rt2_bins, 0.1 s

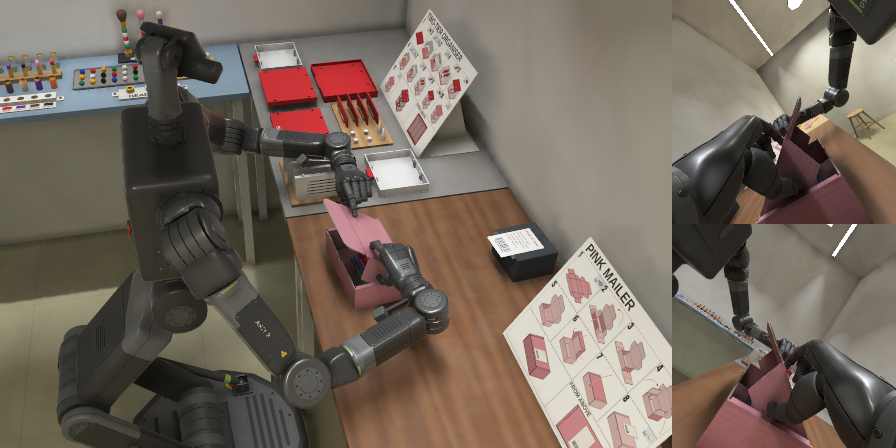R 415 -83 919, -15 75 -64, -8 64 77, 36, tips 15 12 124, 15 83 125, 6 44 74, -10 40 66, -21 39 59. L 403 92 919, -4 -77 -64, -1 64 -77, 36, tips 15 -12 125, 15 -83 126, 7 -43 74, -10 -40 66, -22 -39 59. Base. Camera 8 -1267 2088, 19 74 -65, 97 -25 1

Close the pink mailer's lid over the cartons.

0 128 128 128 128 128 128 206 128 129 128 128 128 128 128 128 128 128 128 128 128 128 128 128 128 128 128 128 128 208 129 127 128 128 128 128 128 128 128 128 128 128 128 128 127 128 128 128
